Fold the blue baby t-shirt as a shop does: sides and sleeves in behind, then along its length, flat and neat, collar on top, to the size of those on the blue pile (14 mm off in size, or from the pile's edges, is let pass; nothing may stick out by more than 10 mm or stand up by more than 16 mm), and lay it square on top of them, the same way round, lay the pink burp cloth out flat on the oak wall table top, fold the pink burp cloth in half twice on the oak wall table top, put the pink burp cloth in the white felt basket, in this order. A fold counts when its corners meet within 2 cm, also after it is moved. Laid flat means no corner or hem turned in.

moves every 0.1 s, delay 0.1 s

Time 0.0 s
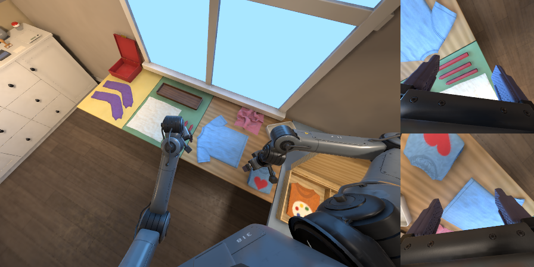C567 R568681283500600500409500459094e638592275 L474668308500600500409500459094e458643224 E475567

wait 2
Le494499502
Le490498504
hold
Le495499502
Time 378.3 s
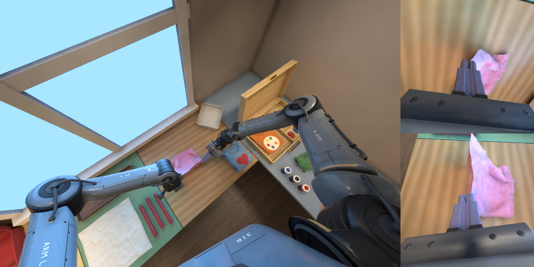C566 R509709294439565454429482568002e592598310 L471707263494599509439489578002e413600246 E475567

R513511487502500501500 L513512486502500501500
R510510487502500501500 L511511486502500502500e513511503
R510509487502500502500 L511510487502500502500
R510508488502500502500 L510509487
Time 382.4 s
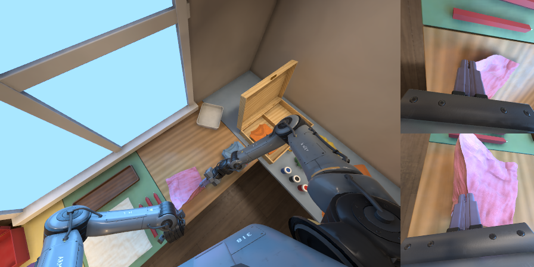C566 R500721256435564459431473568002e587614300 L468715221489598515440481578002e403618224 E475567

R502501496 L501501496
L501501497
hold
hold
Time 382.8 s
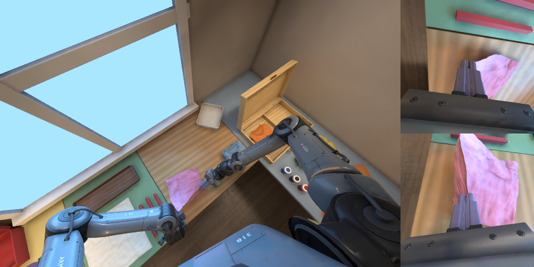C566 R503722257435564459431473567002e589615302 L470716221489598515439481577002e406619225 E475567

hold
R502501499 L501501499
R504501497 L502502498
R505502495 L503503497
R506503495 L503504497
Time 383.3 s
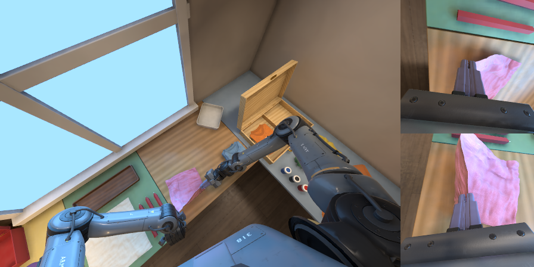C566 R504722256435564459431473567002e590615302 L471717221489598515439481577002e406620224 E475567

R507504495e500501499 L503505497
R507504494 L504506497
R507504494 L504506497
R509505493 L505507496
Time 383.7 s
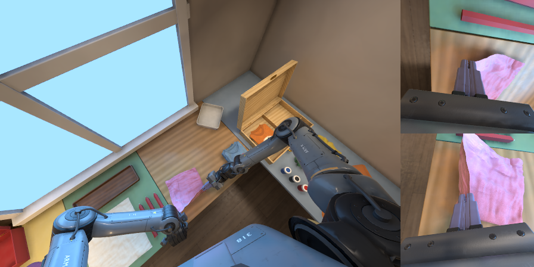C566 R507724254435564459431473567002e590616301 L472719220489598515439481577002e408621225 E475567

R509506493 L506508495
R509506492 L506508495
R509506492 L505508496
R510507493 L506509496
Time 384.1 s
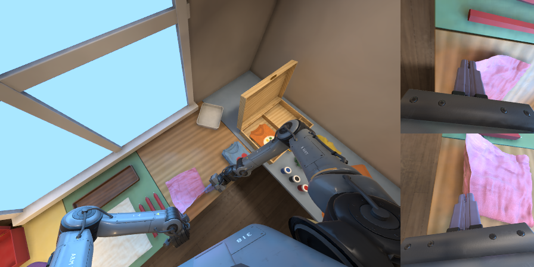C566 R511727250435564459431473567002e592618299 L475723217489598515439481577002e411624225 E475567

R510508492501500501500 L507510496
R510508492 L507511495501500501500
R510508492 L507511495
R510508493 L507510496
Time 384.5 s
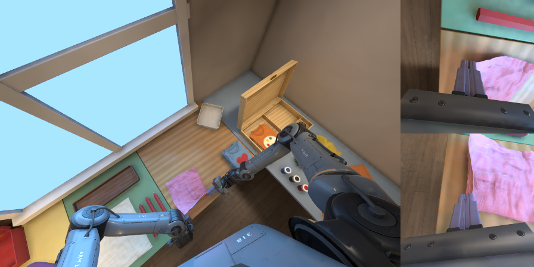C566 R516730247435564459431472567002e594620296 L478728215488598516440480577002e415627225 E475567

R508508494501500500500 L506510496
R508507493e498504497 L505510497e511504505
R508507494e497504498 L505509497
R507506496e499504497 L505508498
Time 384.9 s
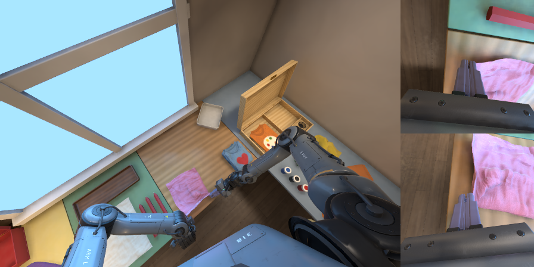C566 R519734244435564460431472567002e594622295 L481733214488598516440480577002e420629226 E475567

R506505495e500504497 L504507497
R505505495e499503497 L504507497e503505495
R504504496 L504506498e501505493
R503503497 L502504498e500504494
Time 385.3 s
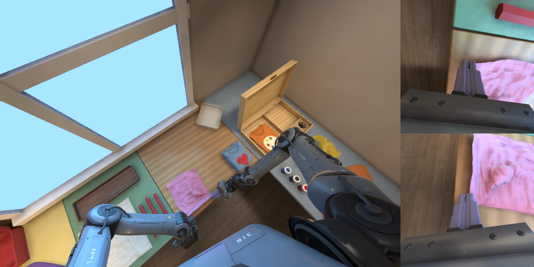C566 R522736242435564460431472567002e593623294 L482735213488598516439480577002e421630226 E475567

R502502499 L501502499501501500500e500502497
Le500500499
hold
hold
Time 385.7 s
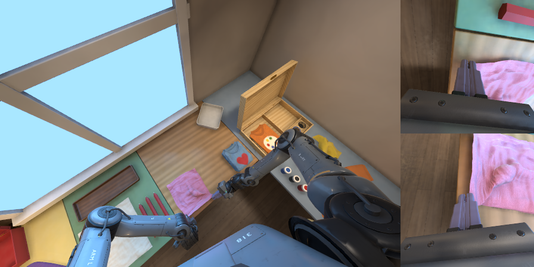C566 R522736242435564460431472567002e593624293 L483736213488598517440479577002e421631224 E475567

R500497500500502500500 L500496500500501500500
R499493500500503500500 L500492501499503500500
R499490501 L499491502
R498488503500501499500 L498490502
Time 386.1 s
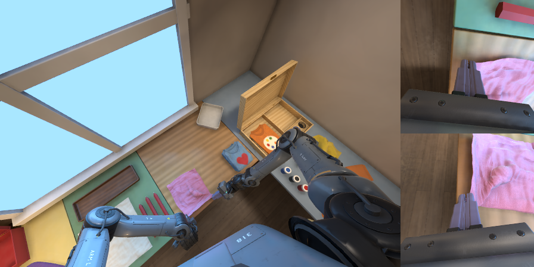C566 R522734242434564461433472569002e595622294 L483733213488598516442480579002e419631224 E475567

R498487503499500499500 L498487502500500499500
R498487502499500499500 L498486503499500499500e491496498
R496485504499500499500 L496485505
R496484504499500499500 L496484506499500500500
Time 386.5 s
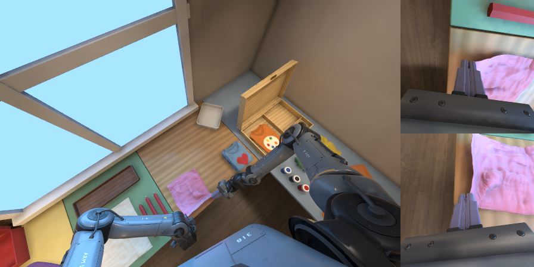C566 R521729243435565461433474569002e596619296 L482728214490598515442482579002e416629223 E475567

R495482506499501498500 L494483506498500499500
R494481506 L494482506
R493480508499500499500 L494480508499500499500e490495495
R493479508499500498500e509487505 L494479508498501499500
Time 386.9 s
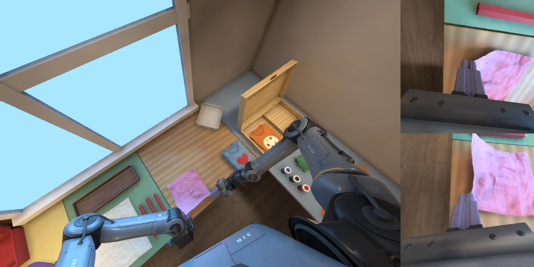C566 R519720245436566461433476570002e598613300 L479720217491599513442484580002e411628219 E475567

R492478510499500497500e510487504 L492478510498501499500
R491477510499501498500e505485507 L490477511498500499500
R488475513498501498500e501482509 L488475515498501499500e489485509
R487474515498501497500 L486474517497501499500e487475520
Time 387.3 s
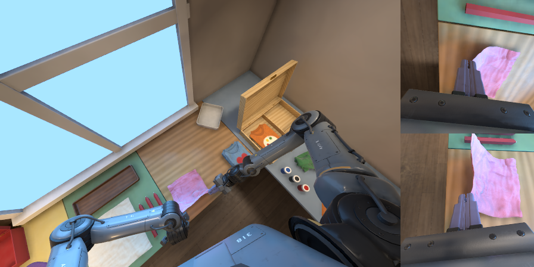C566 R515710250438567460432480571002e601607303 L475710221493599510442488581002e407625218 E475567

R485472518498502497500 L484473520497501498500e486463527
R483472519498502497500 L482473522497502498500e483455528
R483473520498502497500 L480473524497503498500e482455518
R482473520498503497500 L480474525497503498500e481461506
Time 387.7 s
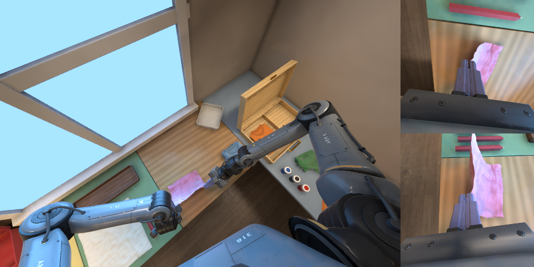C566 R505696257440569460434486574002e599596305 L465696230497600506445493583002e396604228 E475567

R482475519498504497500 L480476525497504499500
R482477519499505497500 L479477525498505499500
R481478519500506497500 L476478528498506499500e483467495
R480479518500508497500 L474480530498508499500e487462499
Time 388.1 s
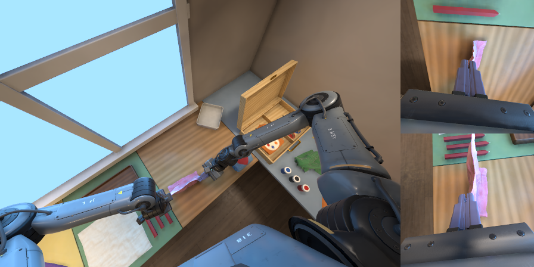C566 R499686267441572463439490579002e598590311 L457686243499600502451497587002e390590228 E475567

R481482517499511497500 L474481533498511499500e489468497
R482484514499512497500 L474484533499512499500e491476494
R483488511500512498500 L476488531499512500500e494484496
R483492511501512498500 L477492529500512500500e496488497
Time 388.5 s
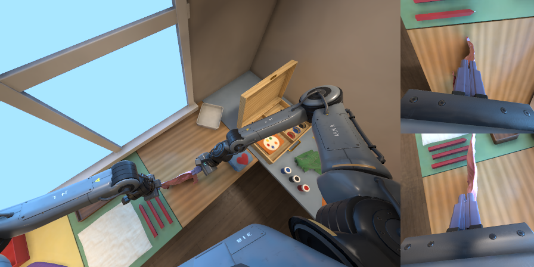C566 R492679273439574471451493587002e596588312 L447679256500600500464500593002e387581227 E475567

R485495509501512499500 L479495528500512500500
R485496507500512499500 L480496526500512500500
R486496506500512499500 L483497525501512500500
R487497505501512499500 L483498524501511500500
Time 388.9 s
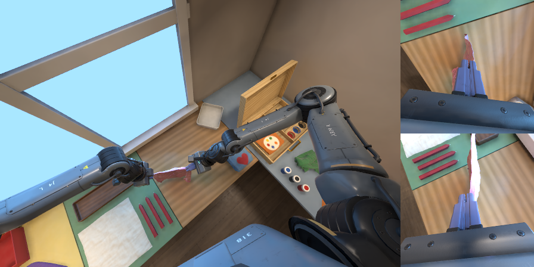C566 R485677277436575483468493594002e592589313 L438677268501600500482500598002e386576227 E475567

R487498503500512499500 L485498522500511500500
R488498503500511499500 L487498521500511501500
R489499502501510500500 L488498520500511501500
R490499501500510500500 L490499517500510500500
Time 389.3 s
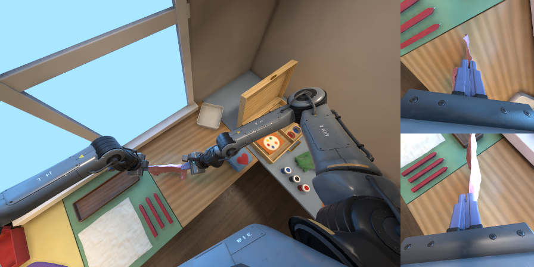C566 R479676279435576496486493599002e587592314 L431676279500600500501500600002e388574230 E475567

R490499500500510500500 L491499515501509500500
R491499500500509499500 L492499514501509500500e504493507
R492499500500508499500e487503501 L493500513500508500500e505494507
R493500500500507500500e489503500 L495499511500506500500
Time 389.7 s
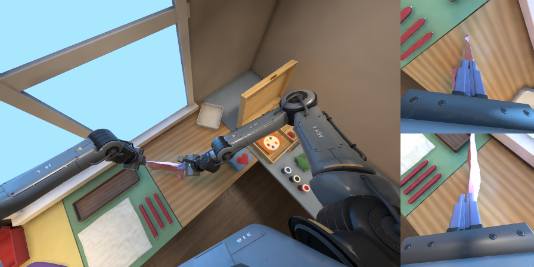C566 R473674277436577505500493600002e580594311 L425675284500600500515500599002e387571231 E475567

L498500505500504500500
L499501501
L500500500
hold
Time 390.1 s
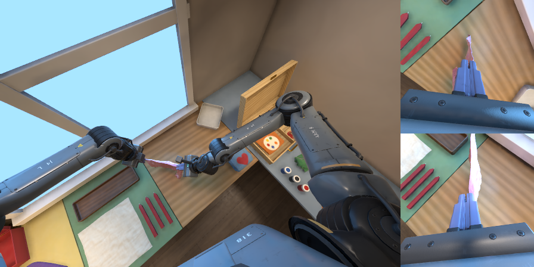C566 R474676278436576507503493600002e580595314 L427676287500600500518500598002e390572233 E475567

hold
B500500499
B497500494
B492500483
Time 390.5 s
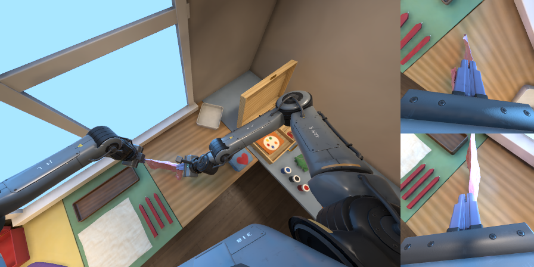C566 R474675278436576507503493600002e580595314 L427675287500600500518500598002e390572233 E475567

B486500471
B481500460
B476500450
B473501441
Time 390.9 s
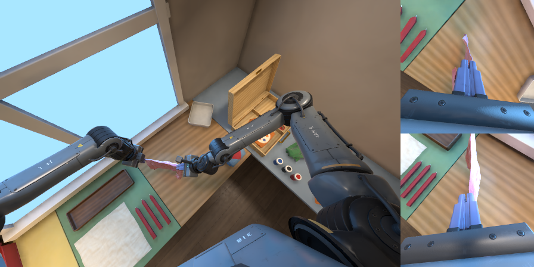C566 R477672282436576510508493599002e585592311 L430672293500600500523500597002e391568241 E475567

B469501434
B467501429
B465502426
B465502424
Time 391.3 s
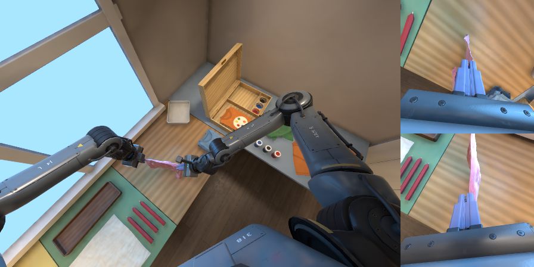C567 R478676276436576508504493600002e581596313 L431676285501600500519500598002e392572229 E475567

B465502425
B466501427
B468501432
B472501438
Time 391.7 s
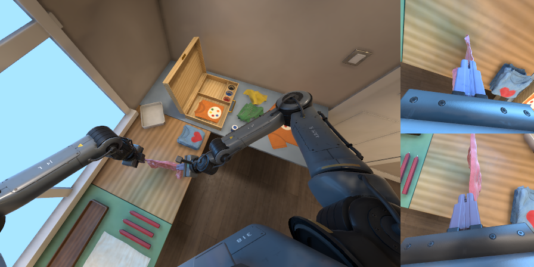C567 R479675279436576510508493599002e587595309 L432675290500600500523500597002e392572239 E475567

B475501446
B479501456
B484500466
B490500477
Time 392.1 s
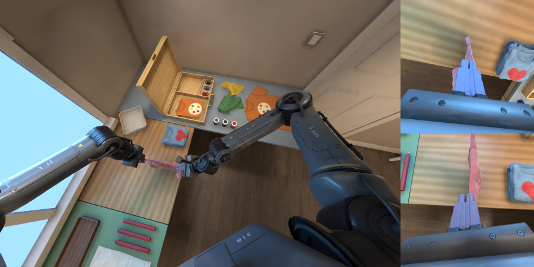C567 R474678276436576508504493600002e579597312 L427678285500600500519500598002e389574231 E475567

B496500489
hold
hold
hold
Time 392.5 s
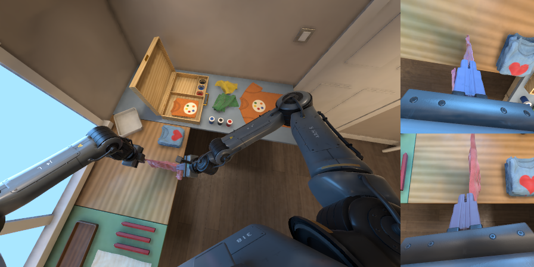C567 R472674277436576507502493600002e579594313 L425674286500600500517500599002e389571231 E475567

hold
hold
hold
hold
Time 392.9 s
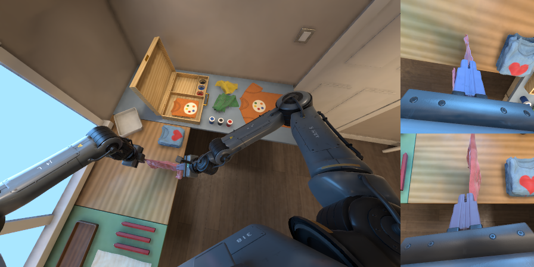C567 R472674277436576507502493600002e579594313 L425674286500600500517500598002e389571231 E475567

hold
hold
hold
hold
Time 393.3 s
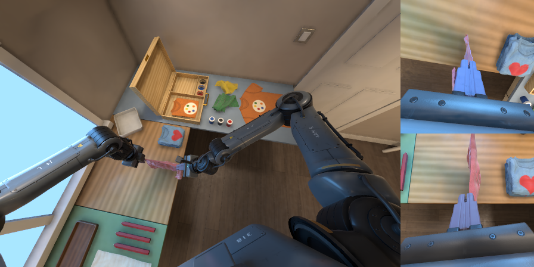C567 R472674277436576507502493600002e579594313 L425674286500600500517500598002e389571231 E475567

hold
hold
hold
hold
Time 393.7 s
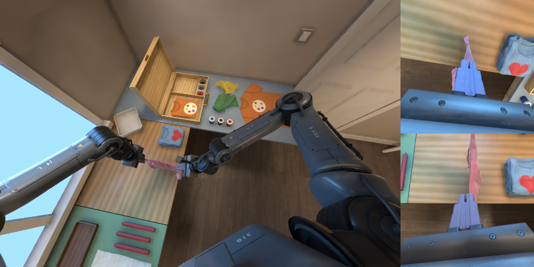C567 R472674277436576507502493600002e579594313 L425674286500600500517500598002e389571231 E475567

hold
hold
hold
R502502501 L502502501
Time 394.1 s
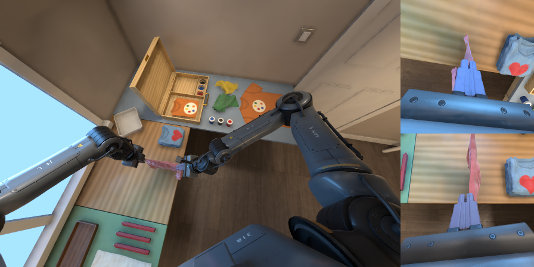C567 R472674277436576507502493600002e579594313 L425674286500600500517500598002e389571231 E475567

R505504502 L504504502
R507505502 L506505502
R506505501 L507505501
R506506500 L507506501
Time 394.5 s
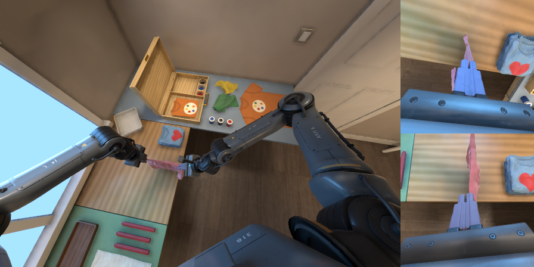C567 R475676278436576507502493600002e581595312 L428676286500600500517500598002e390572233 E475567

R507507500 L506507501
R506508500500501500500 L506508500
R505509500 L505509500
R504510499 L504510499500501500500
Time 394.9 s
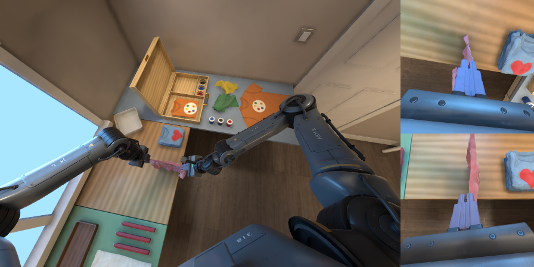C567 R477679278436576507503493600002e583596312 L430679286500600500517500598002e391574234 E475567

R503510498 L503510498
R501511494501500500500 L501511495
R500512490 L500512490501500500500
R499513486502500499500 L499513485502500500500
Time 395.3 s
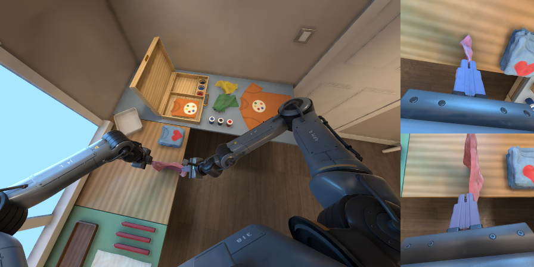C567 R478685275436576508503492600002e583600310 L431685284500600501518499598002e392578234 E475567

R498513483503500499500 L498513483503500500500
R497514480503500500500 L497514481503500499500
R498516480502500500500 L497515480502500499500
R497517480502501500500 L497517479502500499500
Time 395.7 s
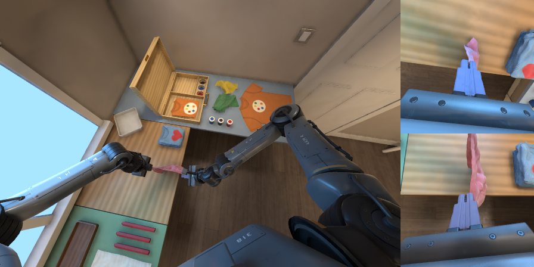C567 R477690268437577510502489599002e579605308 L430690277501600504518496598002e388580229 E475567

R496517479503501500500 L496518479503500500500
R495519477503500499500 L495519477503500500500e492506484
R496520476502500499500 L495520476e493507484
R496520476502500500500 L496520476502500499500e493510481
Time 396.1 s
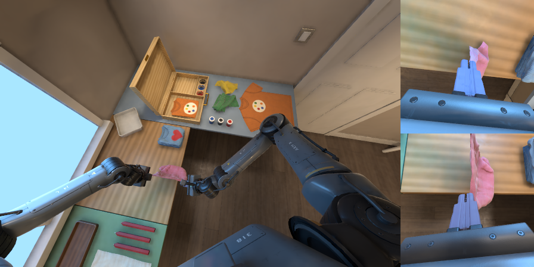C567 R475700257437577513503485599002e571616302 L428700266501600508518492598002e384585220 E475567

R496521476502500500500 L496521475503500499500e493510480
R495521475502500500500e486524480 L495521475e494510480
R495521476503500499500e489525477 L495521476502500500500e495510481
R497521476 L496521476503500499500e496512479
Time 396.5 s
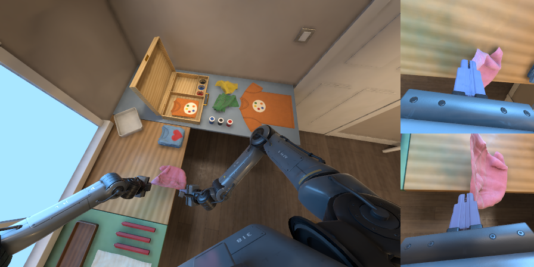C567 R473709247438577516502482598002e564626294 L426709255502599511517489598002e381589211 E475567

R496521476502500500500 L496521477e495515473
R495520477502500500500 L495521477502501500500e497515475
R496520478502500500500 L495520478502500500500
R497520479502500500500 L496519479502500500500
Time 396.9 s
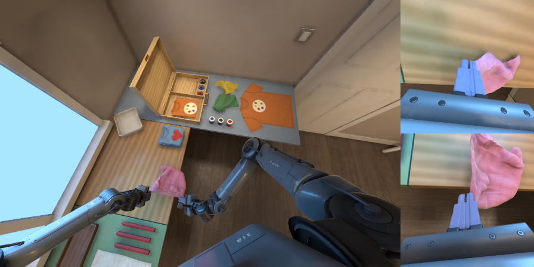C566 R470719237438576518503479598002e556633284 L423719246503599514518486597002e379595203 E475567

R497519480502500499500 L497519480502500499500e500512478
R497517481 L497518481502500499500e500512478
R497516482501501500500 L496516482502500500500
R497514486502501500500e497512478 L497513486502500500500
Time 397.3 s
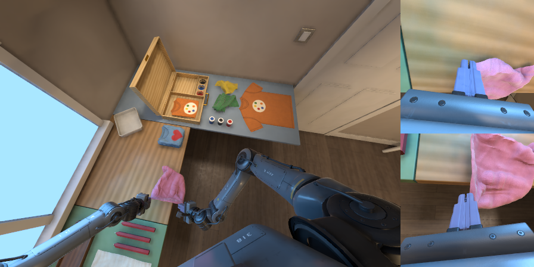C567 R470726228438576520503477597002e552638275 L423726236503599517517483597002e380600194 E475567

R497512487e502512478 L498512487
R499512488501500500500e501509481 L498512488502500500500
R499510490502499500500 L498510490
R498509491 L498509491
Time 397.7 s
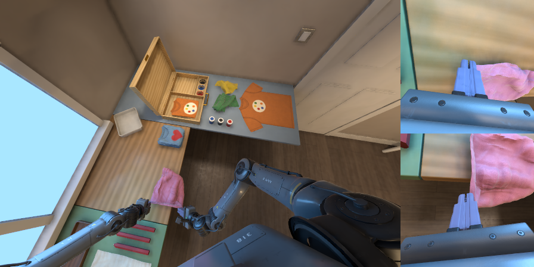C566 R468731223439576522503475597002e551642268 L421731232503598519518481596002e379602193 E475567

R498508493 L498508492501500500500e501505491
R499506493501501499500 L499506494e501505489
R499505494 L499505494501500499500e501504491
R499503497 L499503497e501502495
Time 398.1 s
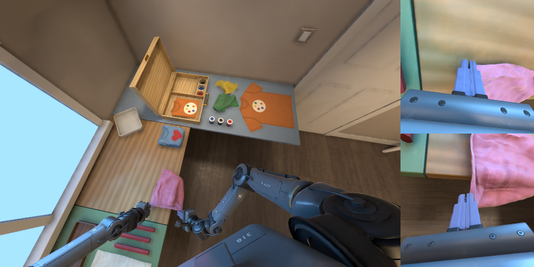C566 R467734220439576523503473596002e549644263 L420734229504598520518480596002e380604189 E475567

hold
hold
hold
hold
